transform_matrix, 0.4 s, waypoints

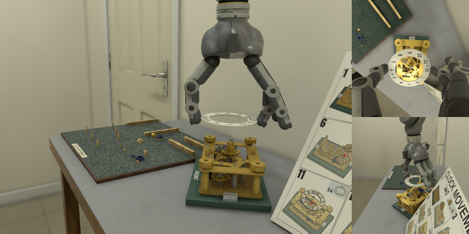R 622 14 143, 3 1 -100, 81 -59 2, 105, tips 0 -67 176, 30 95 176, 0 61 178, -30 98 175. Base. Camera 267 -438 267, 45 86 -22, 89 -46 1
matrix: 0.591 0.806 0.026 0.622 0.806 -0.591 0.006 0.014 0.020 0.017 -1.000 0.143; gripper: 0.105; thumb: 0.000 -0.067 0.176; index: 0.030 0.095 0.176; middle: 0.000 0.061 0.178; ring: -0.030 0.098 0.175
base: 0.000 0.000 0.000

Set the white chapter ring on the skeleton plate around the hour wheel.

matrix: 0.615 0.788 0.018 0.620 0.789 -0.615 0.000 0.000 0.011 0.015 -1.000 0.129; gripper: 0.090; thumb: 0.000 -0.061 0.176; middle: 0.000 0.051 0.178; ring: -0.030 0.098 0.176
